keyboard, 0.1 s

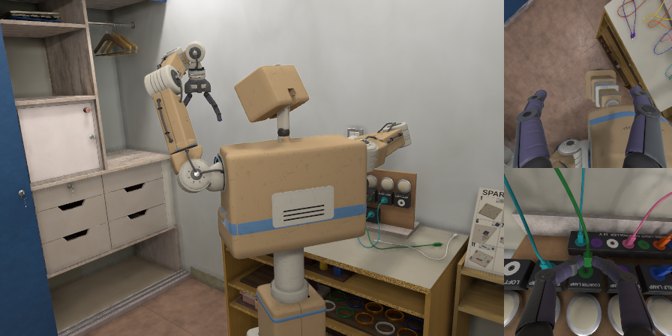R 484 582 1729, 33 85 41, -78 0 62, 7, tips 0 -13 146, 0 11 146. L -198 152 1431, -4 99 15, 95 -1 30, 126, tips 0 75 146, 0 -74 147. Base. Camera 741, -1 23 97, 100 5 0

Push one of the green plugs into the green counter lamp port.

R> d2 w2 x7
